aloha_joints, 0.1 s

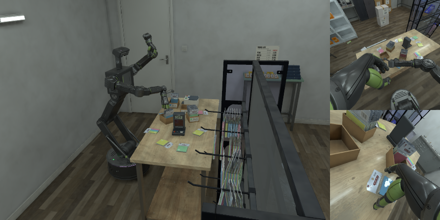R joints 77 -2 -94 65 47 -102 122, 554 -8 42, 2 -2 -100, 57 -82 2, 96, tips 15 -14 122, 24 104 125, 6 109 126, -10 40 66, -22 39 59. L joints 133 50 -63 100 117 -105 80, 317 157 551, -12 -46 -88, -99 -2 15, 19, tips 14 -30 124, 23 -64 125, 6 -64 125, -10 -40 66, -21 -39 60. Torso joints 451. Base. Camera 1527 -2157 1091, -38 83 -40, 91 40 -4
[2.317, 0.865, -1.092, 1.753, 2.038, -1.829, 1.399, 0.20, 0.014, -0.030, 0.124, 0.023, -0.064, 0.125, 0.006, -0.064, 0.125, -0.010, -0.040, 0.066, -0.021, -0.039, 0.060, 1.340, -0.030, -1.643, 1.130, 0.821, -1.777, 2.129, 1.00, 0.015, -0.014, 0.122, 0.024, 0.104, 0.125, 0.006, 0.109, 0.126, -0.010, 0.040, 0.066, -0.022, 0.039, 0.059, 0.451, 0.000, 0.000, 0.000]

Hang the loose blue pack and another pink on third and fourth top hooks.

[2.318, 0.864, -1.092, 1.753, 2.039, -1.829, 1.401, 0.20, 0.014, -0.030, 0.124, 0.024, -0.065, 0.125, 0.006, -0.063, 0.125, -0.010, -0.040, 0.066, -0.021, -0.039, 0.059, 1.372, 0.062, -1.613, 1.300, 0.843, -1.834, 2.131, 1.00, 0.015, -0.013, 0.123, 0.024, 0.105, 0.125, 0.006, 0.106, 0.125, -0.010, 0.040, 0.066, -0.021, 0.039, 0.059, 0.451, 0.000, 0.000, 0.000]
